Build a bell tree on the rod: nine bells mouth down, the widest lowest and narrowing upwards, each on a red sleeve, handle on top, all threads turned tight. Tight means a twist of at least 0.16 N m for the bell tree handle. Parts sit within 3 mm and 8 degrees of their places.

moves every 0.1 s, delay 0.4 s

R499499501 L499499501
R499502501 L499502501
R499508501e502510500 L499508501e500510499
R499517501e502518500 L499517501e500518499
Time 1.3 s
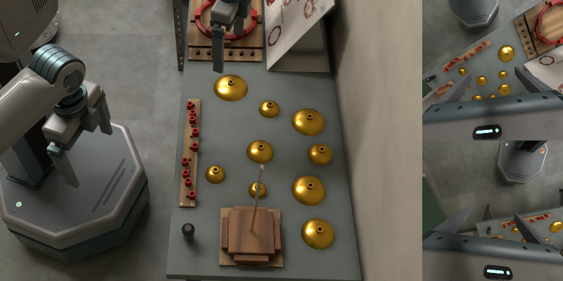C556 R439720386500600500538500592128e380664326 L513723465500600500538500593128e508667550

R499526501e502526500 L499527501e500527499
R500528501e502528500 L500529501e500529499
R500529501e501528500 L500529501e500529499
R499529501e501530500 L500529501e500530499
R499528501e501529500 L499528501e500530499
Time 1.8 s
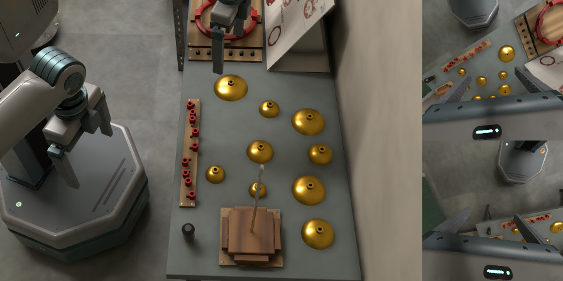C556 R439723386500600500538500592128e380668326 L513727465500600500538500593128e508671550

R499526501e502529500 L499527501e500529499
R500523501e502525500 L499523501e500526499
R500519501e502522501 L499519501e500522499
Re502516501 Le500518498
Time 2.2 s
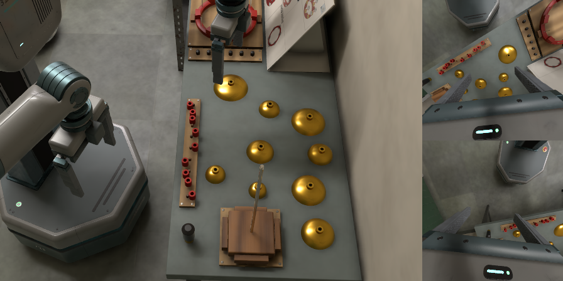C556 R439733386500600500538500592128e380677326 L513736466500600500538500593128e508680550

hold
hold
hold
hold
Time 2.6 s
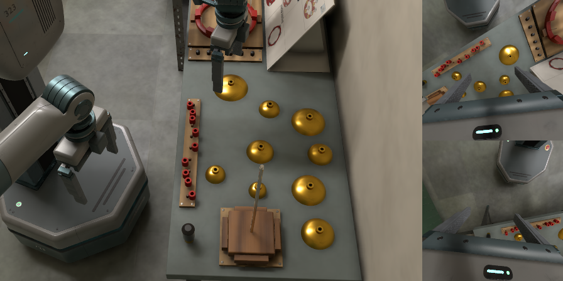C556 R439740386500600500538500592128e380684326 L513744465500600500538500593128e508687550

R499500501
hold
hold
B501495503
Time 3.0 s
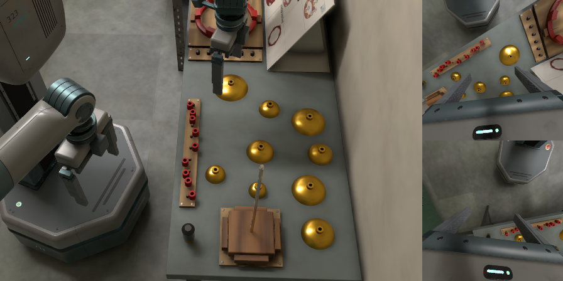C556 R439741386500600500538500592128e380685326 L513744465500600500538500593128e508688550

B503486508
B506474515
B508463520
B510454525
B512447530
B514441534
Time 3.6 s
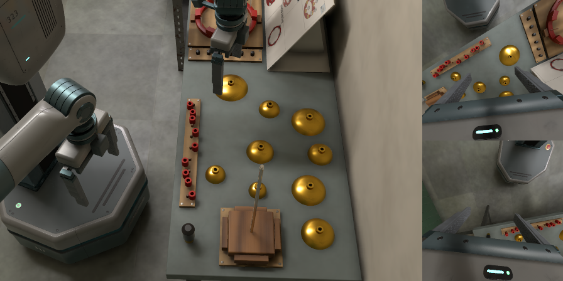C556 R440741384500600500537500593128e382685321 L513744465500600499537501593128e506688548

B515435537
B516432538
B517430539
B517431539
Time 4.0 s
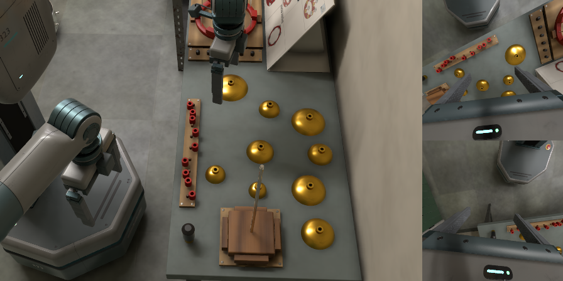C556 R445741370500600500530500596128e393685302 L511744456500600500529500596128e498688538

B516432539
B515436537
B514442533
L499499502 B512449529
